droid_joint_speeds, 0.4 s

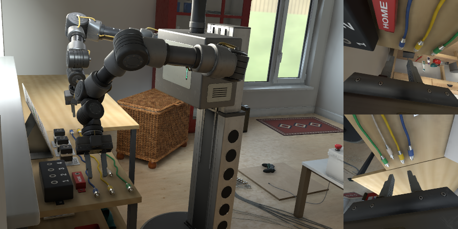R joints 103 27 -123 113 -83 9 93, 433 -317 93, -18 -35 -92, 96 -25 -10, 36. L joints 101 -4 -141 84 -79 6 72, 560 251 72, 11 64 -76, -99 17 0, 35. Torso joints 658. Base. Camera 950 1274 601, -51 -81 -29, -85 52 7

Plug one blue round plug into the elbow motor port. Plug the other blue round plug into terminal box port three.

[-0.07, -0.65, -0.47, -0.38, -0.02, 0.00, 0.05, 0.67, -0.02, 0.00, -0.01, -0.01, 0.00, -0.01, 0.00, 0.68, 0.008, 0.000, 0.000, 0.000]
